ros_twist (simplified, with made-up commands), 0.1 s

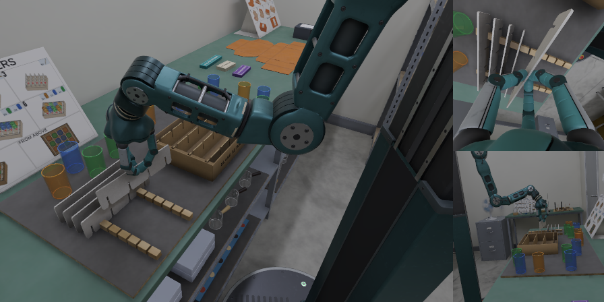R 465 -68 127, 0 0 -100, -82 58 0, 1, tips 0 -10 153, 6 4 152, -7 4 151. Base. Camera 259 427 569, 1 -79 -61, -100 -5 5

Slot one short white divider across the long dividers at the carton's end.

twist: {linear: {x: -0.106, y: -0.213, z: 0.015}, angular: {x: 0.02, y: -0.01, z: -0.72}}
gripper: {position: 0.000}
thumb: {thumb_x: 0.000, thumb_y: 0.000, thumb_z: 0.000}
index: {index_x: 0.000, index_y: 0.000, index_z: 0.000}
middle: {middle_x: 0.000, middle_y: 0.000, middle_z: 0.000}
cmd_vel: {linear: {x: 0.000, y: 0.000}, angular: {z: 0.00}}
